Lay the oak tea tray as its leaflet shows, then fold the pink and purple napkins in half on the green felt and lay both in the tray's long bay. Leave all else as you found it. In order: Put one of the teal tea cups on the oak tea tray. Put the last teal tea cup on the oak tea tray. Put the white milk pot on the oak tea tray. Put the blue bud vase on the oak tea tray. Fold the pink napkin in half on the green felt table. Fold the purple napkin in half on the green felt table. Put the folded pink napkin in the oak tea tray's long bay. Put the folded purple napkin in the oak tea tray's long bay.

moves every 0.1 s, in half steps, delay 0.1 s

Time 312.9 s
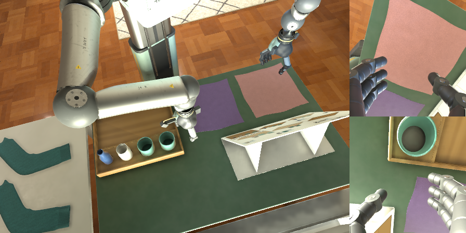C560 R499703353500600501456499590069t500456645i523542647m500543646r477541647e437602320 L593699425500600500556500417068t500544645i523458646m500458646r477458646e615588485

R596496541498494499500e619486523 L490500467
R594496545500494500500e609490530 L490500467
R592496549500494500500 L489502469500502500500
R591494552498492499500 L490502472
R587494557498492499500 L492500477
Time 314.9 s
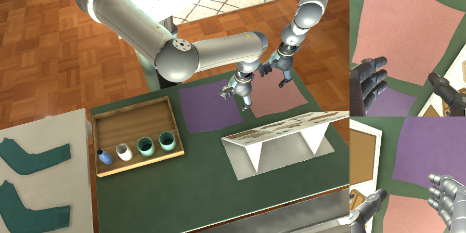C560 R549701383500600500447500585069t500456645i523542647m500543646r477541647e493598347 L591701410500600500553500415068t500544645i523458646m500458646r477458646e618589466

B483549466
B481554462
B480557459
B480559458
B480560458
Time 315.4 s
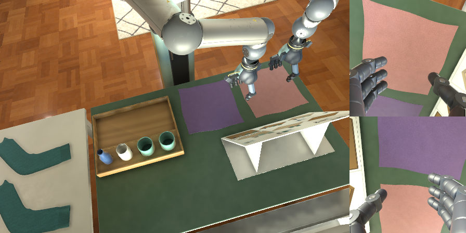C560 R557701398500600500459500591069t500456645i523542647m500543646r477541647e496598368 L603701418500600500541500409068t500544645i523458646m500458646r477458646e636589469

B481557459
B482552462
B484547466
B486539472
B489529479
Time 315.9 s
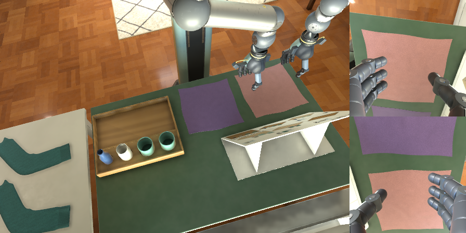C560 R567701410500600500473500596069t500456645i523542647m500543646r477541647e502598389 L615701423499600500527500404068t500544645i523458646m500458646r477458646e656589469

B493520486
B497509494
hold
hold
hold
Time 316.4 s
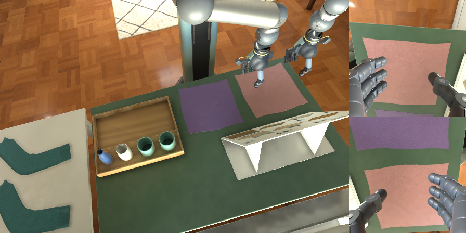C560 R569701412500600500476500597069t500456645i523542647m500543646r477541647e505598396 L618701424500600500524500403068t500544645i523458646m500458646r477458646e662589468

hold
hold
hold
hold
hold
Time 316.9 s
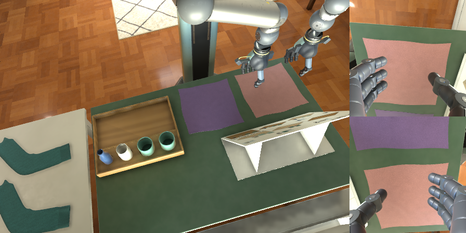C560 R570701413500600500476500597069t500456645i523542647m500543646r477541647e505598396 L618701425499600500524500403068t500544645i523458646m500458646r477458646e662589469

hold
R500522500 L501520503
R504546500500498500500 L503546503500498500500
R507570499503496499500 L505572504502496501500
R508586497503496499500 L507586503503496499500
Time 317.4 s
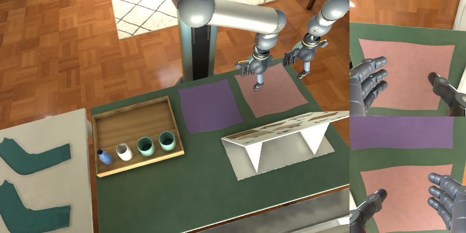C560 R570708412500600500475500597069t500456645i523542647m500543646r477541647e506601397 L618708425499600501525501403068t500544645i523458646m500458646r477458646e661592468

R505588498 L506586502
R503578499500498500500 L504578502
R499558502 L499558502e484530482
R499540502 L498538504
R499520502 L497518501
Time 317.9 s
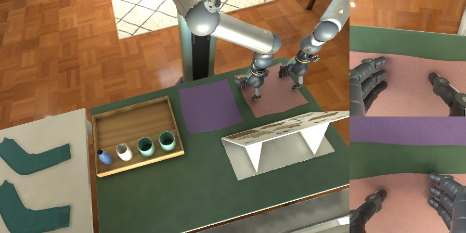C560 R572729412499600502473498596069t500456645i523542647m500543646r477541647e511614404 L620729425500600502526502404068t500544645i523458646m500458646r477458646e657603463

hold
R497510501t500500501
hold
Rt500502501i500498500m500498500r500498500 Lt500498500i500502500m500502500r500502500
R496506505t500505500i500495500m500494500r500494500 L498504506t500495500i500505500m500505500r500505500
R497504507t500509500i500491500m500491500r500491500 L497502507t500491500i500509500m500509500r500509500
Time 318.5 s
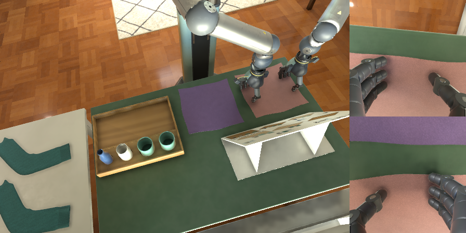C560 R572729412500600501473499596068t500456645i523542647m500542646r477542646e511615404 L620730425500600501526501404068t500544645i523458646m500458646r477458646e656604462

R496504509t500504500i500488500m500488500r500488500 L496502509t500496500i500512500m500512500r500512500
R495504511t500501500i500488500m500488500r500488500 L495502511t500501500i500512500m500512500r500512500
R493504510t500499500i500488500m500488500r500488500 L495502511t500501500i500512500m500512500r500512500
R494504508i500488500m500488500r500488500 L496502509i500512500m500512500r500511500
R496504505i500488500m500489500r500488500 L497504507i500512500m500512500r500511500
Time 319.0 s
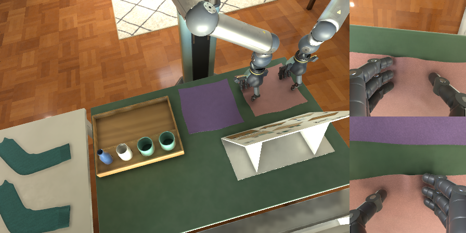C560 R571729414500600502473498596056t500456645i523531647m500529647r477533646e511615404 L619729427500600502526502404056t500544645i523468647m500470646r477471646e657604463

R496504505i500494500m500495500r500488500 L498504506500498500500i500512500m500505500r500505500
R497506503i500494500m500494500r500495500 L498504504t500499500i500501500m500501500r500501500
R496506500t500502500i500498499m500499499r500499499 L498504504t500490499i500504498m500504498r500503499
R497506503t500510500i500495499m500495499r500495499 L498504506t500481498i500508498m500508498r500507498
R496506505t500519498i500491497m500491497r500491498 L496504509t500475496i500512497m500511497r500510497
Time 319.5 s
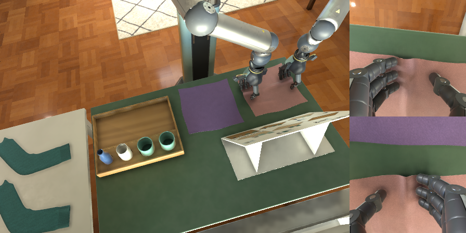C560 R571729416499600502473498596048t500456645i523523647m500521647r477525647e511616404 L619729429500600502527502404050t500544645i523474647m500477646r477480646e657604464

R494504508t500525496i500488497m500489497r500488497 L494504513t500476495i500511497m500510497r500509497
R493504510t500523495i500489497m500490497r500487497 L496502515t500479495i500510498m500510498r500509498
R493504512t500519495i500490498m500490498r500489498 L496500515t500484496i500509499m500509499r500509499
R493502512t500514497i500490499m500491499r500490499 L495498511i500508499m500508499r500508499
Rt500510498i500491499m500491499r500491499 Lt500493498i500508499m500508499r500508499
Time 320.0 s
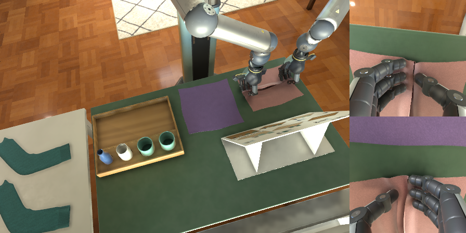C560 R570730417500600501473499596013t500478641i523510643m500508643r477513644e510616404 L618730430500600502527502404008t500518640i523490643m500492643r477493643e658605465

Rt500507499i500493499m500493499r500492499 Lt500497500i500505500m500505500r500505500
Rt500502501i500496500m500495500r500495500 Lt500502502i500502501m500502501r500502501
Rt500498502i500499502m500496501r500498502 Lt500505504i500500502m500501502r500500502
Rt500496502m500497501r500500502 Lt500506504i500499502m500500502
Rt500496502m500497501 Lt500506503r500499502
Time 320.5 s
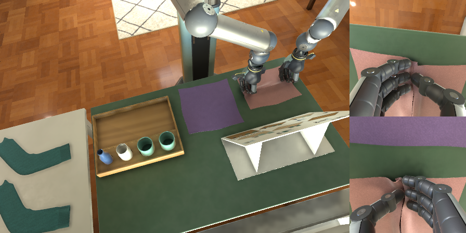C560 R570730418499600502473498596000t500485641i523501643m500503644r477503644e510616404 L618730431500600502527502404000t500514641i523496644m500497644r477500644e658605465

Rt500496502i500500501r500501501
Rt500496502i500501501m500499501 Li500500501m500500501
Rt500496502i500501501r500501501 L499502502t500503501i500499501r500499501
Rt500498501i500500501m500498500 Lt500501501i500500501r500500501
Rt500501500i500498500m500496500r500498500 Lt500497500i500501500m500502500r500502500
R499502497t500502500 Lt500496499i500502499
Ri500498499m500496499r500498500 Lt500496499i500502500m500503500r500502500
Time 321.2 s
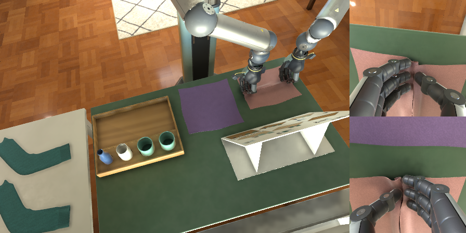C560 R570729418499600502473498596002t500482643i523501646m500501646r477503645e510616404 L618730431500600502527502404004t500519644i523496645m500498646r477500645e658605465

Rt500503500i500498500m500495499r500498500 L498502499t500496499i500503500r500502500
Lm500503499
Rt500503499i500498500 Lm500503499r500502499
Rt500503499r500498500 Lt500497499i500502499m500504499
Ri500498499
Rt500504499 Lr500501500
hold
Li500502500
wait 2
R499502497 L498500499
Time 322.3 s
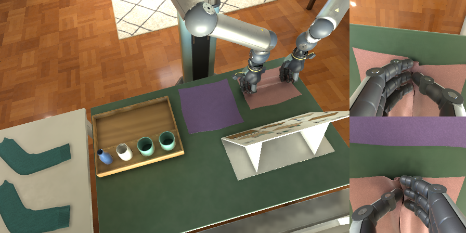C560 R570729418499600502473498596000t500483644i523497645m500501647r477499645e510616404 L618729431500600502527502404000t500516643i523499645m500499646r477504645e658605465

R499498497496500498500 L498496499497500501500t500497500
R497490497r500499500 L499488497496500500500
R499476493 L501474494m500504499
R501462487 L503460488t500497499i500502500
R504450476e501462487 L504448476
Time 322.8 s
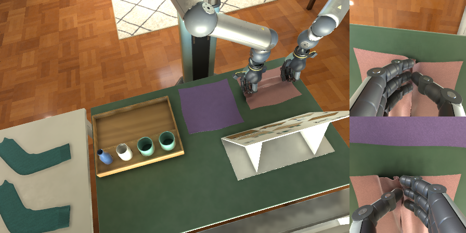C560 R570726416500600500473500596000t500483644i523497645m500501647r477498645e510615403 L619726430500600500527500404000t500514643i523501645m500500646r477504645e659603467

R507448468 L507446468m500504498
R504466480 L504468480t500497499
L501490494
Li500498499m500500498r500496500
hold
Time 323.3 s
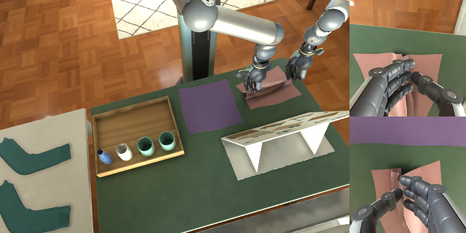C560 R572717411500600500473500596000t500483644i523497645m500501647r477498645e509607400 L620718425500600500527500404000t500514643i523502645m500500646r477504645e660598466

L497498503t500500501i500496501m500499500r500495501
Lt500502501m500499500r500496501
R496500500
Lt500500501i500497501m500498500r500497501
Lt500498501
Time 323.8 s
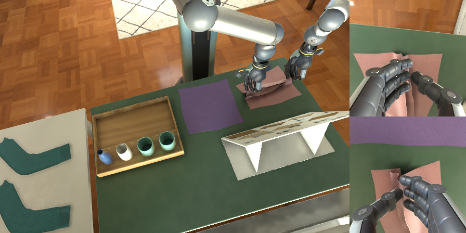C560 R571718411500600500473500596000t500483644i523497645m500501647r477498645e509608400 L620717425500600500527500404000t500515644i523498646m500498646r477498646e660598466

Lt500497501m500499501
Lt500496501
Lt500496500
R500486496 L501486494t500495500
R503468484 L503466484t500494499
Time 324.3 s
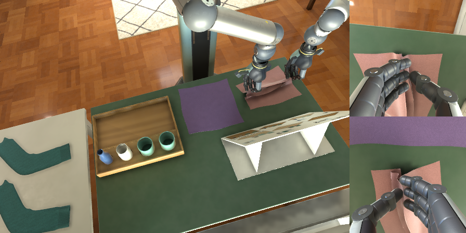C560 R571717411500600500473500596000t500483644i523497645m500501647r477498645e509608400 L620717425500600500527500404000t500511645i523496646m500495647r477496646e660598466

R505452474 L504452476t500498499i500501500
R502466481 L503466482t500497498i500502499m500503498r500501499
hold
Lt500497499r500501500
Lt500497499m500503499
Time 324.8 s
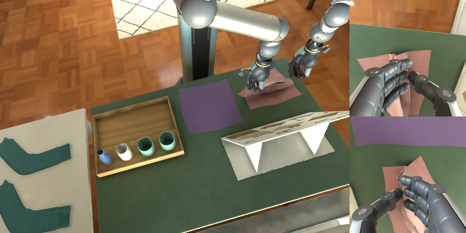C560 R572710407500600500473500596000t500483644i523497645m500501647r477498645e508603399 L621710420500600500527500404000t500509645i523498646m500495647r477497645e660594466

hold
hold
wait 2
L492500508
L486504513498500499500t500500499i500497500m500500499r500497500
L481506520t500508500i500488501m500492500r500489501
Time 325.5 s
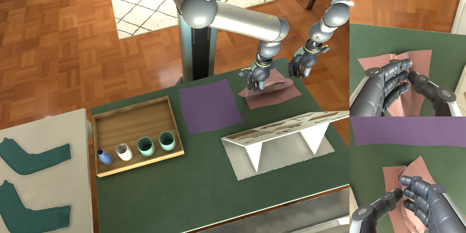C560 R573711407500600500473500596000t500483644i523497645m500501647r477498645e508603399 L620711421500600500527500404000t500509645i523498646m500494647r477497646e660594466

L477510523498500499500t500513501i500485501m500489500r500482501
L477516523t500513501i500485501m500486500
L479522519498500499500t500509500i500489500m500489500r500489500
R497498501 L485526515496500498500r500495500
L492526509i500497500
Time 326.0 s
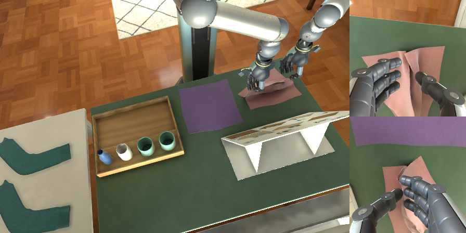C560 R572711407500600500473500596000t500483644i523497645m500501647r477498645e508603399 L615715426501600498527498404024t500522645i523480646m500480647r477479647e660598466

L497520503
L497514503
L497506501
hold
L497498501
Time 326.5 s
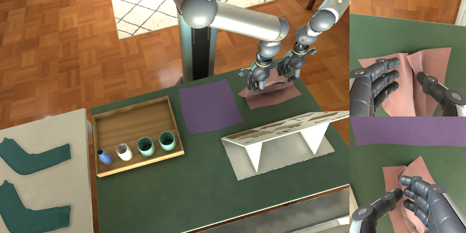C560 R572710407500600500473500596000t500483644i523497645m500501647r477498645e508603399 L615720427501600497527497404027t500523645i523478646m500478647r477478647e659601466

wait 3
L489506506
L481516509
L482522505
L490522498498500499500
L495522496
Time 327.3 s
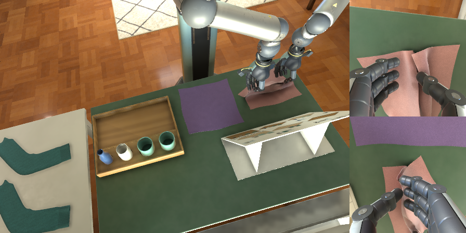C560 R572710407500600500473500596000t500483644i523497645m500501647r477498645e508603399 L612724428501600497527497404027t500523645i523478646m500478647r477478647e658603464

L499520493
L500516489
L501514492
L500512496
L499508497
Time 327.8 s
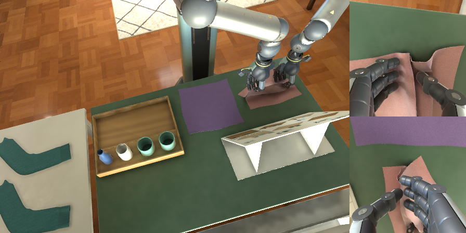C560 R572710407500600500473500596000t500483644i523497645m500501647r477498645e508603399 L612729426501600497527497404027t500523645i523478646m500478647r477478647e656606462

L498506499
hold
hold
L499504497t500499500i500501500m500501500r500501500
L500502496
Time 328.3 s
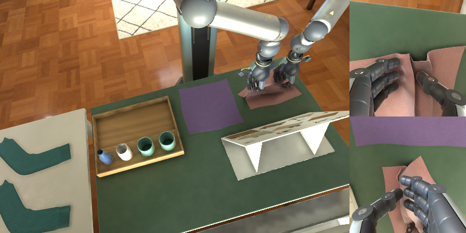C560 R572711407500600500473500596000t500483644i523497645m500501647r477498645e508603399 L612729426501600498527497404027t500523645i523478646m500478646r477478646e655607462

L501502494t500495499i500502500m500502500r500502500
L501502492t500490497i500505499m500505499r500505499
Lt500487495i500507498m500508498r500508498
Lt500489496i500507498m500509498r500508498
Lt500492498i500505499r500506499
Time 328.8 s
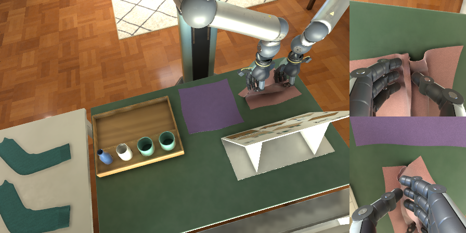C560 R572710407500600500473500596000t500483644i523497645m500501647r477498645e508603399 L612729425501600497527497404015t500513642i523483645m500480646r477483645e655607462

Li500504500
Lt500499501i500502500m500504500
Lt500501502i500501501r500500501
Lt500502502i500500501m500503500
Lt500500501i500501501m500504500
L498498499t500498500m500505500r500501500
Li500502500r500502500
Lm500505499
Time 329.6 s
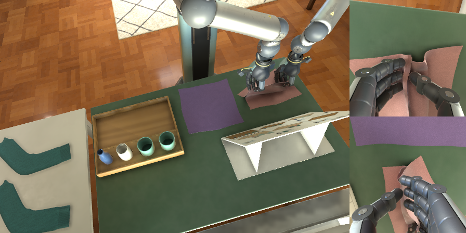C560 R572710407500600500473500596000t500483644i523497645m500501647r477498645e508603399 L612729424501600497527497404009t500511643i523487646m500484646r477487646e655607462

Lt500497499r500502500
Li500502500m500506499
L501500498
Lr500501500
L499500497t500497499
Lr500501500
L499500497t500497499i500501499m500507498
hold
L501500498
L501500498i500501500r500501500
hold
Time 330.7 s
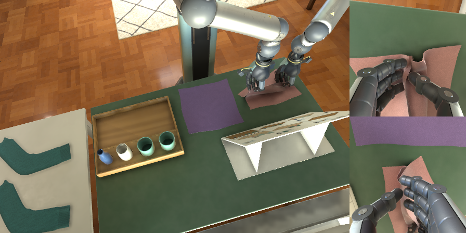C560 R572710407500600500473500596000t500483644i523497645m500501647r477498645e508603399 L613729424501600497527497404008t500510643i523490645m500484647r477490646e655607462

L499500497
Le497496492
Lt500497499
hold
L500498500
hold
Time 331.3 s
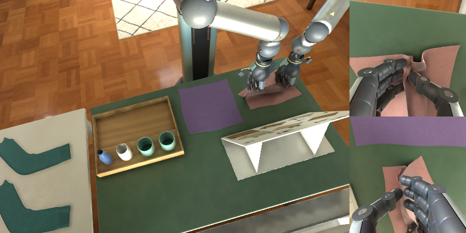C560 R572710407500600500473500596000t500483644i523497645m500501647r477498645e508603399 L613729423501600497527497404008t500510643i523490645m500484647r477491646e655606461

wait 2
Lt500495498m500507498
L497498501i500502499m500508498r500501499
L497496501
Lt500495498
Li500501500
Lt500495498
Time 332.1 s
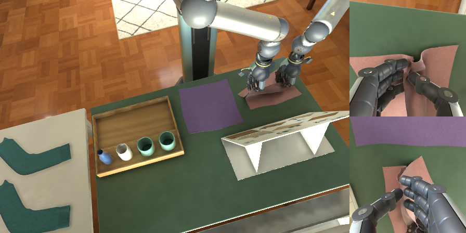C560 R572710407500600500473500596000t500483644i523497645m500501647r477498645e508603398 L613729423501600497527497404007t500509643i523492645m500484647r477492645e655606461

Lm500507498r500501500
Li500501500
Lt500497499
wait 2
L497494501m500505498r500501500
L497490501i500502499
L499486502t500497499
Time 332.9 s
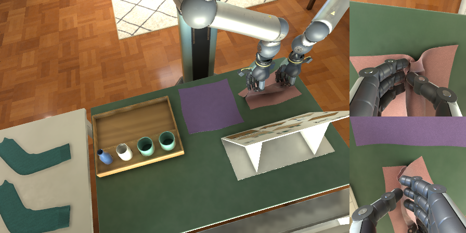C560 R572710407500600500473500596000t500483644i523497645m500501647r477498645e508603398 L613728423501600497527497404000t500506642i523492645m500489646r477493645e655606461

L500482500
L500476496i500501500
L502470494502500501500
L504466495
L508460492502500501500
